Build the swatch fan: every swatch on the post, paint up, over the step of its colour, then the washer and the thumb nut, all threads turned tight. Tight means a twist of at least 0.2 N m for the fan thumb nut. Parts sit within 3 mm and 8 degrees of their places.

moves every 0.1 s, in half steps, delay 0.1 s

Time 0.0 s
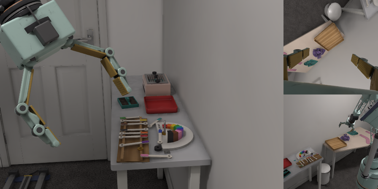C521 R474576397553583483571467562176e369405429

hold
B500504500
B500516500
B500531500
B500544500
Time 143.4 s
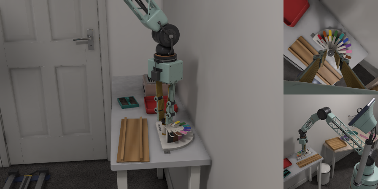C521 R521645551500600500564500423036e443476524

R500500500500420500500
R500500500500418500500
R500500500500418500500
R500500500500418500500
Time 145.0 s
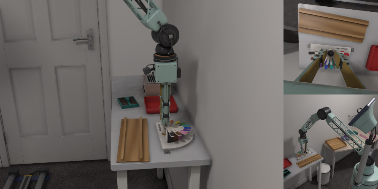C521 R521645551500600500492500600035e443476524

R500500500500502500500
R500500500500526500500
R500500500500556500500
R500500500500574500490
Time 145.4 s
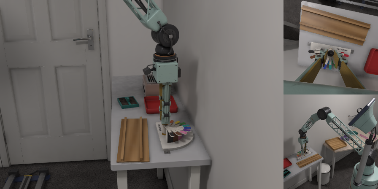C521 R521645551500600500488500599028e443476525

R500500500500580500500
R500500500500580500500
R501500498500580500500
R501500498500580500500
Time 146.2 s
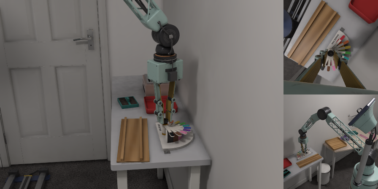C521 R521645551500600500590500543028e443476525

R499500497500580500500
R499500497500582500500
R498500499500580500500
R499500497500580500500
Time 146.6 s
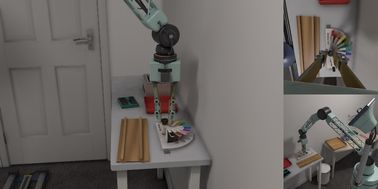C521 R521645551500600500599500483028e443476524

R499500497500580500500
R499500497500580500500
R498500499500580500500
R498500499500580500500
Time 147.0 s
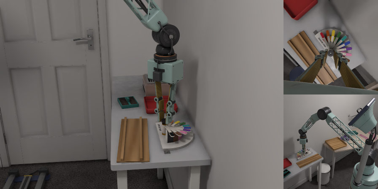C521 R521645551500600500577500436028e443476524

R498500499500580500500
R498500499500582500500
R498500499500580500500
R498500499500580500500
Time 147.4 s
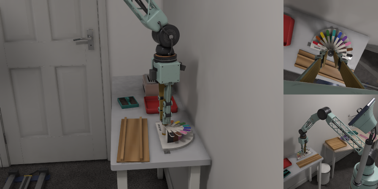C521 R522645551500600500518500402028e443476524

R498500499500580500500
R498500499500580500500
R498500499500580500500
R498500499500580500500
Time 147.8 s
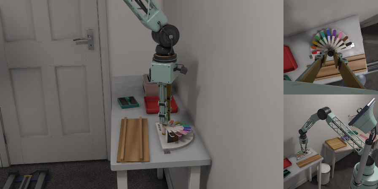C521 R521645551500600500458500409028e443476524

R497500501500580500500
R497500501500580500500
R497500501500580500500
R500500500500580500500
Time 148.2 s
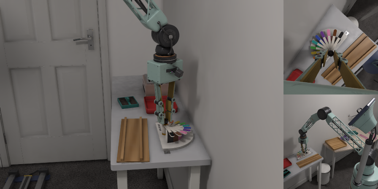C521 R521645551500600500414500450028e443476524

R500500500500580500500
R500500500500580500500
R499500502500580500500
R499500502500580500500
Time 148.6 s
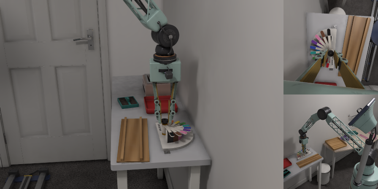C521 R521645551500600500400500508028e443476524

R500500500500580500500
R500500500500580500500
R500500500500580500500
R500500500500578500500
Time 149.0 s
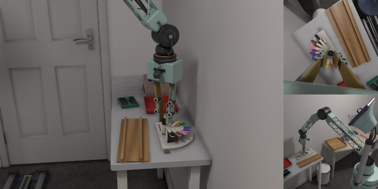C521 R521645551500600500418500558028e443476525

R500500500500552500500
R500500500500522500500
hold
hold
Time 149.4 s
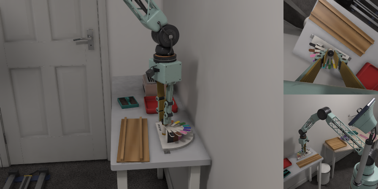C521 R521645551500600500454500589028e443476525

R500500500500494500510
R500500500500482500509
R500500500500456500500
R500500500500432500500
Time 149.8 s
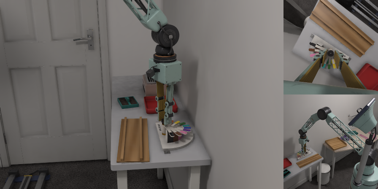C521 R521645551500600500451500587034e443476524

R500500500500420500500
R500500500500418500500
R500500500500418500500
R500500500500418500500
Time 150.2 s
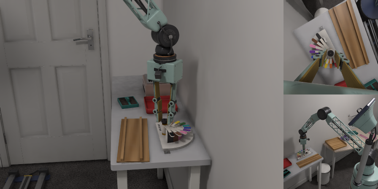C521 R521645551500600500414500552037e443476524

R500500500500418500500
R500500500500418500500
R500500500500418500500
R500500500500418500500
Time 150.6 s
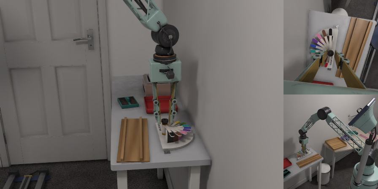C521 R521645551500600500401500484037e443476524

R500500500500418500500
R500500500500418500500
R500500500500418500500
R500500500499418502500
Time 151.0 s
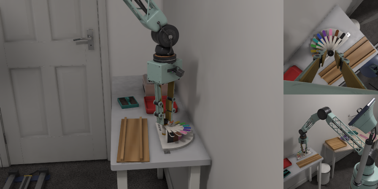C521 R521645551500600500429500429037e443476524

R500500500500418500500
R500500500500418500500
R500500500500418500500
R502500501500418500500
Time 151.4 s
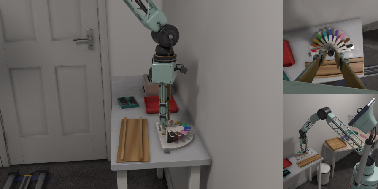C521 R521645551500600500484500401037e443476524

R500500500500418500500
R500498500500418500500
R500500500500418500500
R500502500500418500500
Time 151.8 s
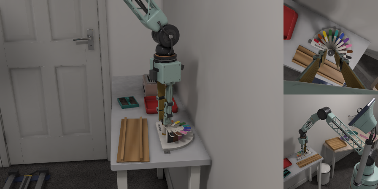C521 R521645551500600500545500411037e443476524

R500500500500418500500
R500500500500418500500
R500500500500418500500
R500500500500418500500
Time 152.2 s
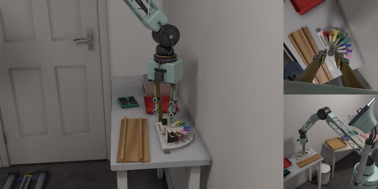C521 R521645551500600500585500447037e443476524

R500500500500418500500
R500500500500420500500
R500500500500420500500
R500500500500418500500
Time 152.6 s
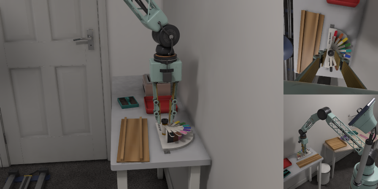C521 R521645551500600500599500514037e443477524

R500500500500418500500
R500500500500418500500
R500500500500418500500
R500500500500418500500
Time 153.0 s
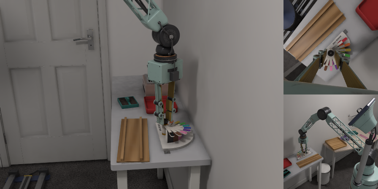C521 R521645551500600500577500564037e443477524

R500500500500418500500
R500500500500418500500
R500500500500418500500
R500500500500434500483
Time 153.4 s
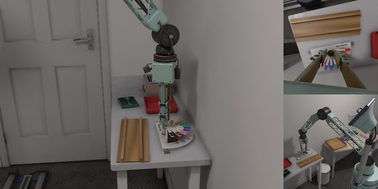C521 R521645551500600500518501598037e443477525

R500500500502460501500
hold
R500500500500502500500
R500500500500526500500
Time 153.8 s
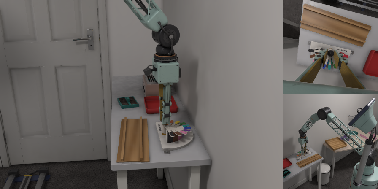C521 R521645551500600500484500599028e443476524

R500500500500556500500
R500500500500576500492
R500500500500582500500
R500500500500580500500
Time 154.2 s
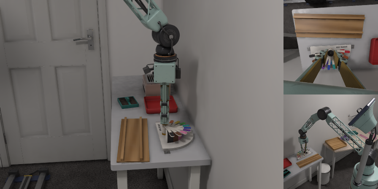C521 R521645551500600500520500598027e443476524

R500500500500580500500
R500500500500580500500
R500500500500580500500
R500500500500580500500
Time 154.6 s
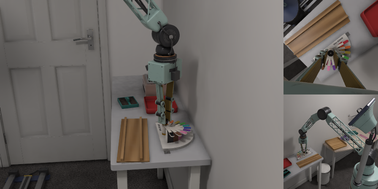C521 R521645551500600500572500569027e443476524

R500500500500580500500
R500500500500580500500
R500500500500580500500
R500500500500580500500
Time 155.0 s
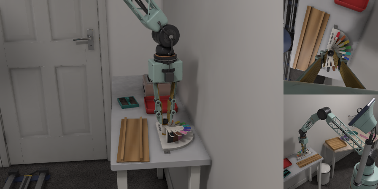C521 R521645551500600500599500515027e443477524

R498500499500580500500
R498500499500580500500
R498500499500580500500
R498500499498580499500
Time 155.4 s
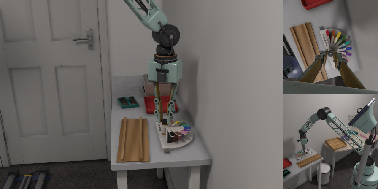C521 R521645551500600500593501462027e443477524

R498500499498580499500
R498500499498580499500
R498500499498580499500
R498500499498580499500
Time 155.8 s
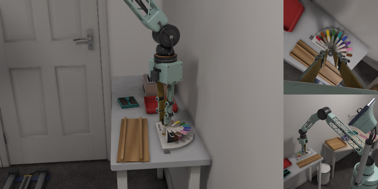C521 R521645551500600501548501412027e443477524

R498500499498580499500
R498500499498580499500
R498500499498580499500
R500500500497580501500
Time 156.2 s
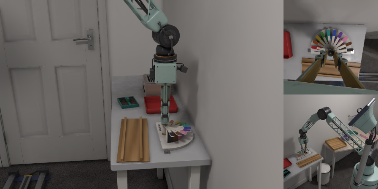C521 R521645551500600501488501401027e443476524

R500500500497580501500
R500500500497580501500
R500500500497580501500
R500500500497580501500
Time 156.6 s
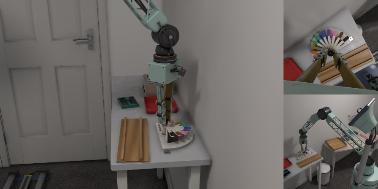C521 R521645551500600501439501421027e443476524

R500500500497580501500
R500500500499580502500
R500500500498580504500
R500500500498580504500
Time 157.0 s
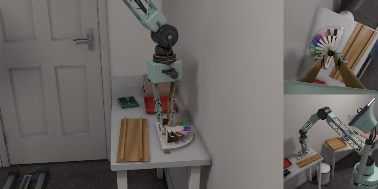C521 R521645551501600501403501477027e443476524

R500500500499582502500
R500500500498582504500
R500500500500580504500
R500500500501580503500
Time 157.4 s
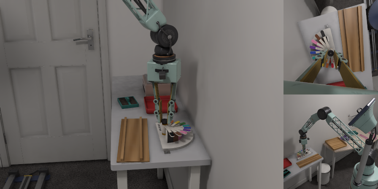C521 R521645551501600500405501530027e443476525

R500500500501580503500
R500500500503578503500
R500500500503554503500
hold
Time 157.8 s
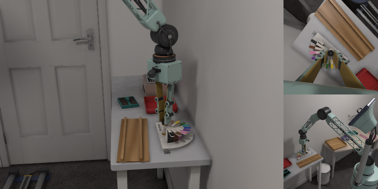C521 R521645551501600499445502583027e443476525

hold
hold
R500500500503494503510
R500500500503484503500
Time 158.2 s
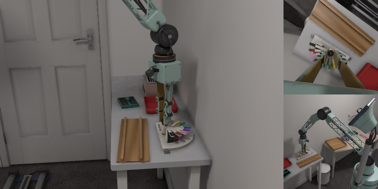C521 R521645551501600499452502588027e443476525

R500500500503458503500
R501500498501432503500
R500500500502420501500
R500500500502418501500
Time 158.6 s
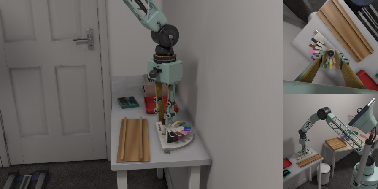C521 R521645551500600499428501570037e443476525

R500500500500416500500
R500500500500416500500
R500500500500418500500
R500500500500418500500
